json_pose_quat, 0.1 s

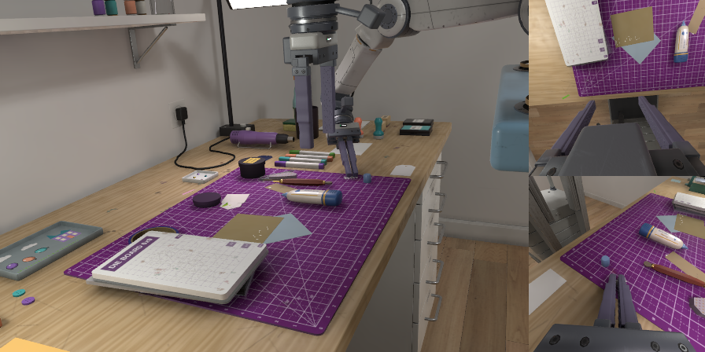R 670 -272 17, -38 69 -61, 87 49 1, 4. L 591 149 216, 0 0 -100, 0 -100 0, 80. Camera 357 762 367, 45 -84 -31, -89 -45 -8
{"right": {"position": [0.670, -0.272, 0.017], "rotation": [0.379, -0.454, -0.774, -0.225], "gripper": 0.004}, "left": {"position": [0.591, 0.149, 0.216], "rotation": [0.001, 1.000, 0.000, 0.000], "gripper": 0.080}}

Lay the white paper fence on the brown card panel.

{"right": {"position": [0.670, -0.271, 0.026], "rotation": [0.376, -0.455, -0.776, -0.223], "gripper": 0.006}}
